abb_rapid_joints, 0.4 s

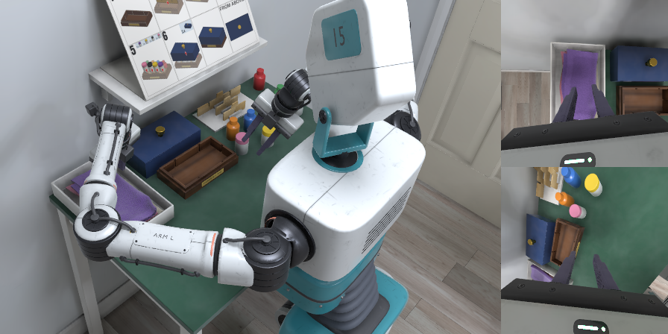R joints 121 53 -115 139 -100 69 -11, 393 -167 168, 38 10 -92, -91 -11 -39, 43. L joints 87 34 -83 85 78 -79 -122, 602 150 141, 30 -12 -95, 10 -98 15, 37. Torso joints 327. Base. Camera -263 754 1194, 41 -58 -70, -76 -64 8
T_ROB_R: MoveAbsJ [120.9,53.4,-114.7,138.8,-99.8,68.7,-10.8], vmax, fine, tool0;
T_ROB_R: g_MoveTo 43.4;
T_ROB_L: MoveAbsJ [86.8,33.9,-82.6,84.5,77.6,-78.7,-122.1], vmax, fine, tool0;
T_ROB_L: g_MoveTo 37.0;
Set_torso [327.5];
Set_base [0.0,0.0,0.0];

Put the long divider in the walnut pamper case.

T_ROB_R: MoveAbsJ [122.0,63.2,-117.1,138.4,-101.6,68.5,-36.2], vmax, fine, tool0;
T_ROB_R: g_MoveTo 46.3;
